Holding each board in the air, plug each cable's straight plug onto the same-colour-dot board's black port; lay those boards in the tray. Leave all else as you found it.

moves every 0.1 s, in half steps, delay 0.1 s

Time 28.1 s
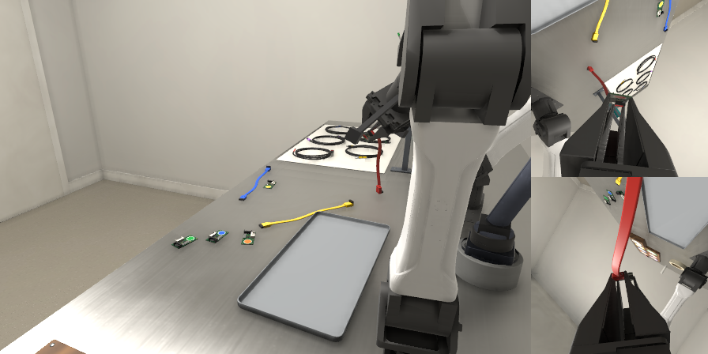C520 R553553446418542461557563447013 L552545434499562579445434551024

R518510519506514493500 L490502497
R514518516
R507512512
R504508509504508495500
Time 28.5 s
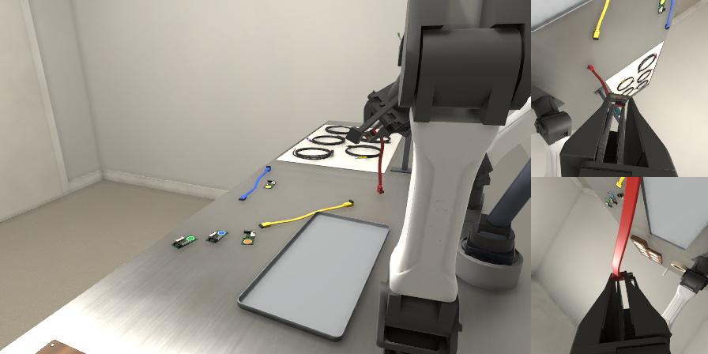C520 R555553446417542464555563446013 L553545435500562579445434551024

R500506508504508495500
R498502506
hold
hold
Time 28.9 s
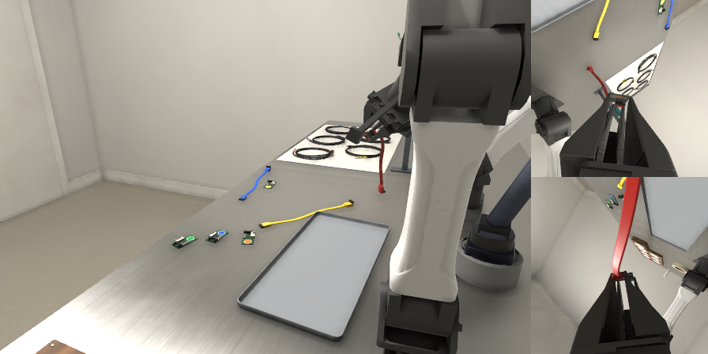C520 R554553446417543466555563446013 L553545434500562579445434551024

hold
hold
hold
hold
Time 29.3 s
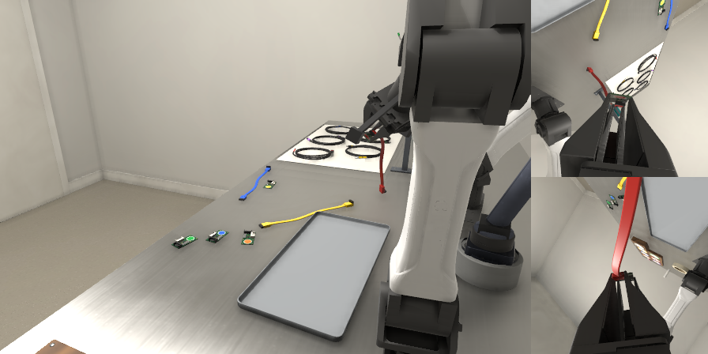C520 R554553446417543466555563446013 L553545434500562579445434551024

R508500515503504497500
R516500519504504495500
R518510519504504493500
R514520516
R509516513504508493500
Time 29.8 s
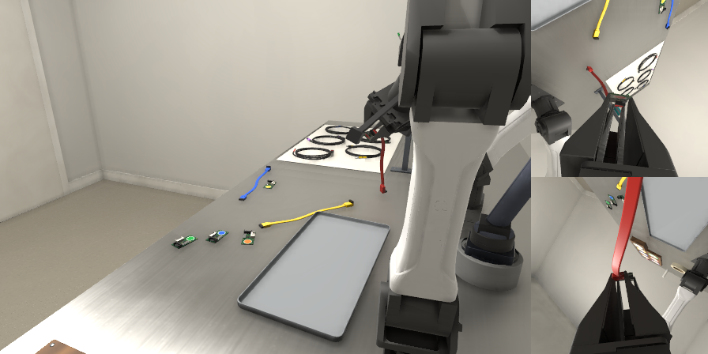C520 R555553447417543465555563446013 L553545435501561579445434551024

R506510510504508493500
R502508509
R502504507504506495500
hold
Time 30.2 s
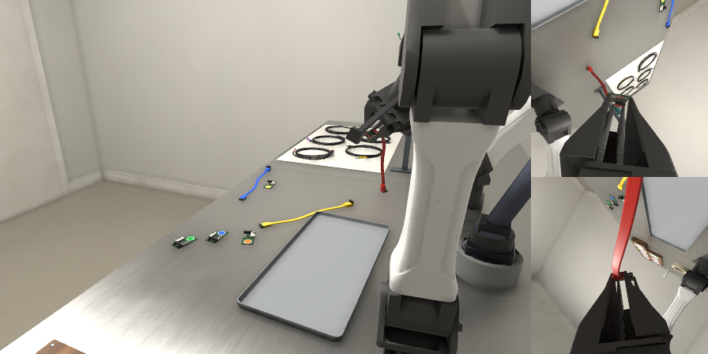C520 R555553447417544466555563446013 L553544435501561579445434551024

hold
R510502515504504495500
R516504519506502493500
R518514517506502491500
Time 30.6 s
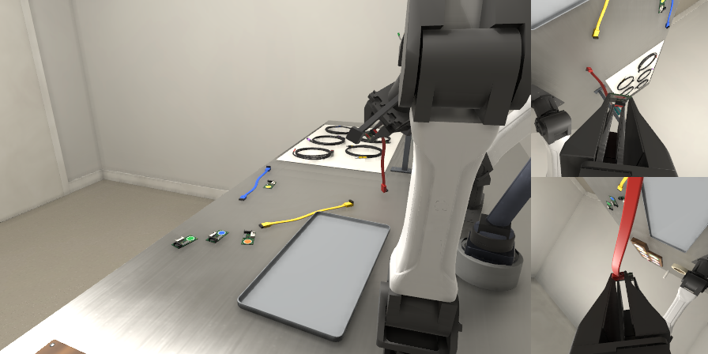C520 R555552447417544466555564446013 L554544435501561579445434551024

R514522516505506489500
R511518513505508491500
R506510510
R504508509
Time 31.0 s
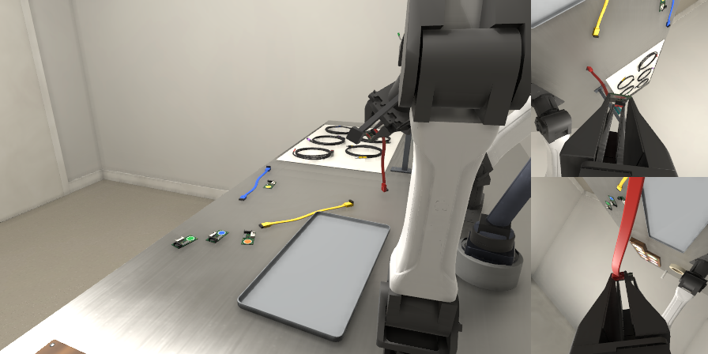C520 R555553447417545466556564448013 L554544435501561579445434551024

R504504507
hold
R506506508
hold
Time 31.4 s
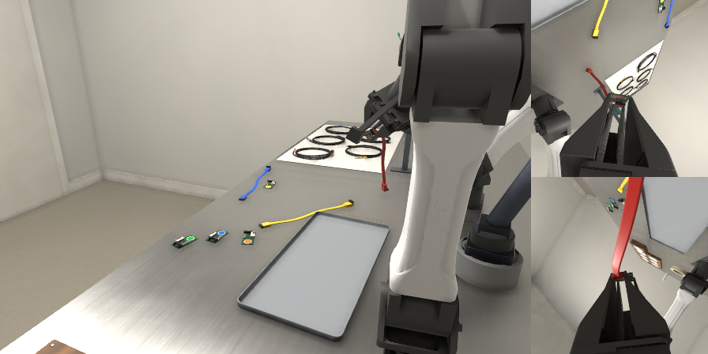C520 R555553447417546467556564447013 L553544435500561579445434551024

hold
R513504514
R518506519502502494500
R520516518502502492500
R518522517503506490500
R513520512505508491500
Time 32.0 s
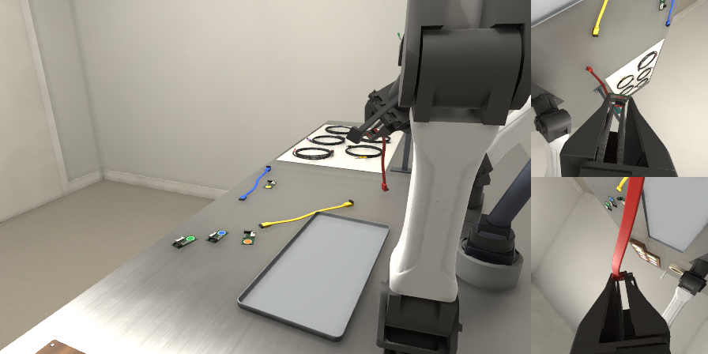C520 R556552448417545466556564448013 L554544435501561580445434551024

R508514508504508493500
R504512509
hold
R504508509
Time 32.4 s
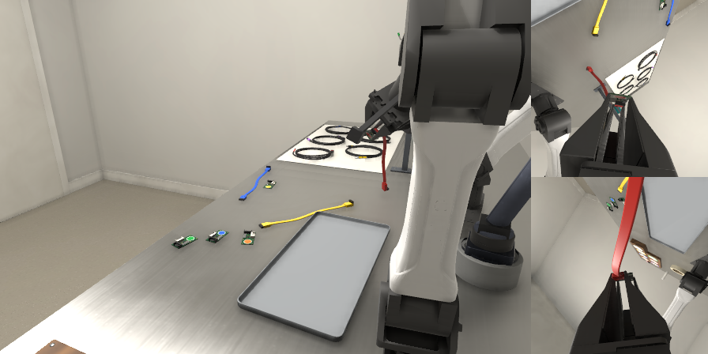C520 R555552447417545467556564447013 L554544435501561580445434551024

hold
L477508492
hold
R506508510502506494500
R515516514500502494500
R522526518498500491500
R524532517
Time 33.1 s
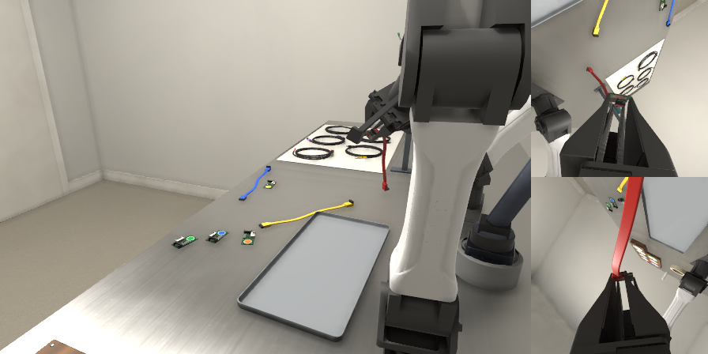C520 R555552447417545467556564447013 L554544435501561579445434551024

R522532516501506488500
R515524512503508488500
R508516510503508490500
R506512510504508493500
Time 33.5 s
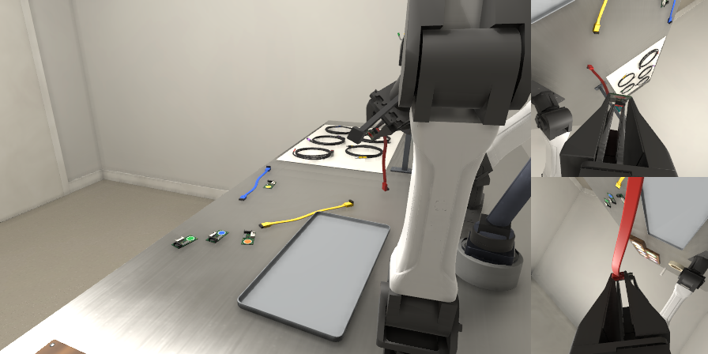C520 R556552447418543463557563447013 L555544435503560580445434551024

R506510510
hold
hold
hold
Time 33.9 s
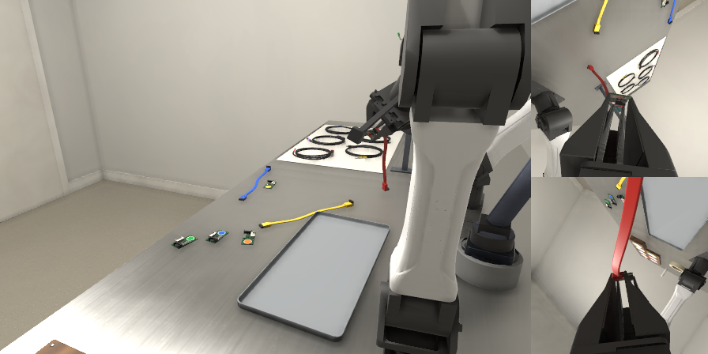C520 R556552447418544464557563447013 L555544435503560580445434552024

R512510518505510489500
R519514522509514484500
R521520522509514484500
R521526520
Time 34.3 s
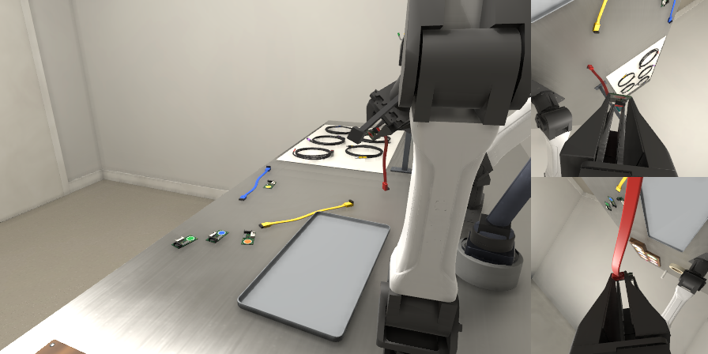C520 R557552448418546466557563447013 L555544436503560580445434551024

R516522517505510489500
R511516513
R509514511
R508512510
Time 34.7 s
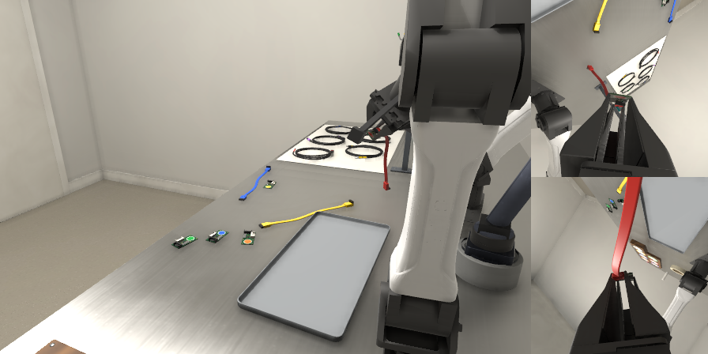C520 R557552448418547468557563447013 L555544436503560580445434551024

hold
R509510511
R509510511504506493500
hold
R509510513
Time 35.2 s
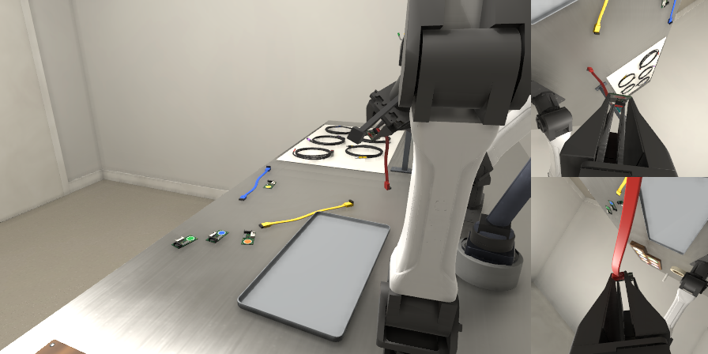C520 R557552447418547468557563447013 L555544435503561580445434552024

R514508516
R519508520504504493500
R521520520505506491500
R522528518505508489500
R519524515
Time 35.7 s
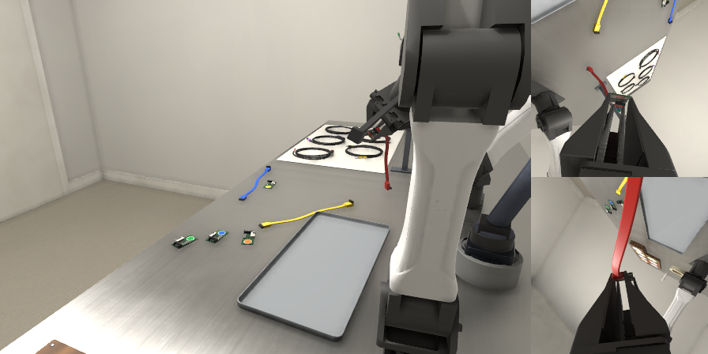C520 R557552448417546468556563447013 L555544436503560580445434552024

R513518512505508489500
R509516511
R509514511
R509512511
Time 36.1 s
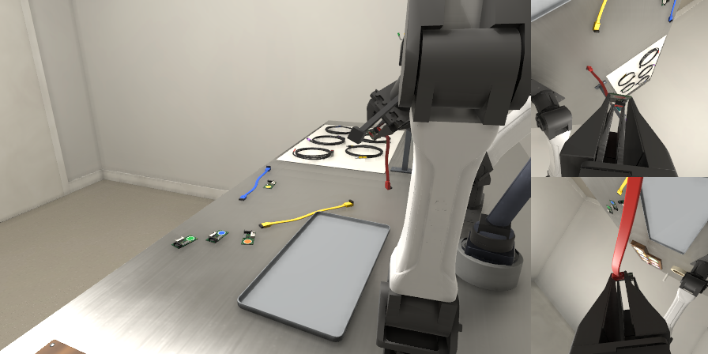C520 R557552448417547468556563447013 L555544436503560580445434551024

hold
hold
R516510517505504491500
R523512523
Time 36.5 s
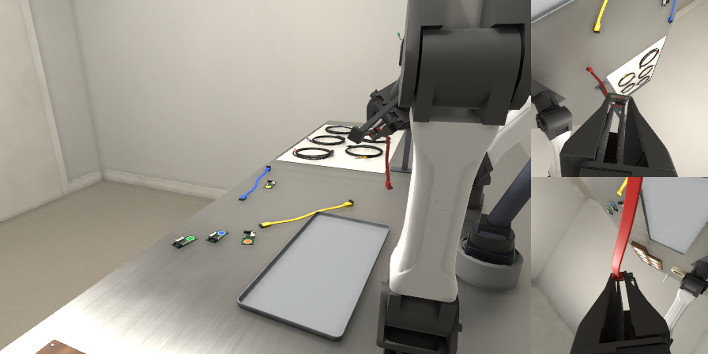C520 R557552448417547469556563447013 L555544436503560580445434552024

R523522521505504489500
R521530520506508487500
R516526517506510487500
R513522514
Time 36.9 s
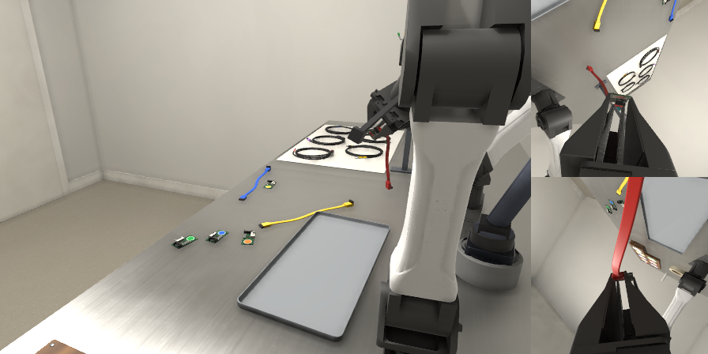C520 R557551448417546468556564447013 L555544436504560580445434552024

R511520513505510489500
R509514513
R509514513
hold
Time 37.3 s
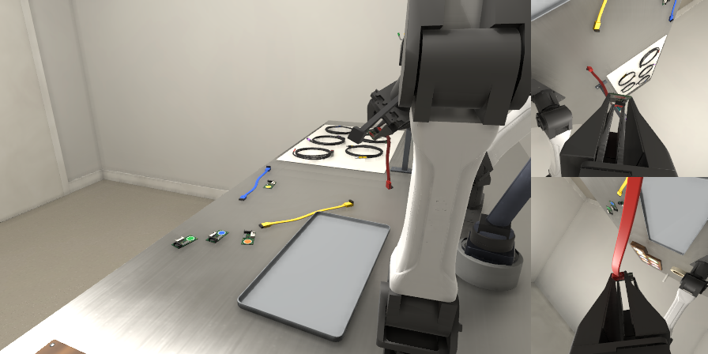C520 R557552448418548469556563447013 L555544436504560580445434552024

hold
R491474479493490511500 L516484519510504494500
R474434443482474526500 L562456548524520482500
R465398416474460541500 L594434565535532470500
R462364390469446554500 L620414578545540463500
R465334368466434565500 L646394588555552457500
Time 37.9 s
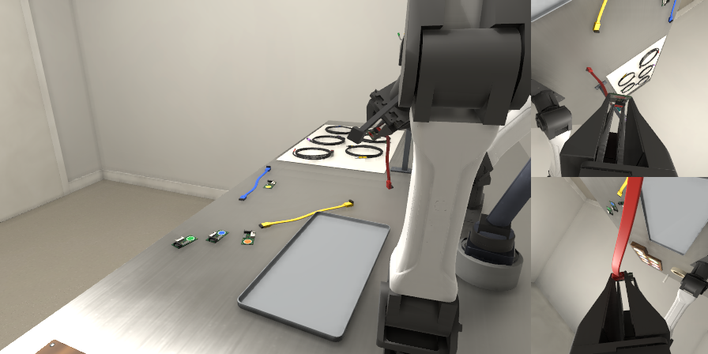C520 R557552446418547467557562446013 L556543436505559581445434552024

R469306348462422577500 L669376594563560451500
R474288335460414585500 L685362598568568448500
R480274324459408590500 L694352601573572445500
R480272324459406590500 L697350599574574443500
R479282333462410587500 L687358597571570447500
R476336375472436565500 L639394575552550460500
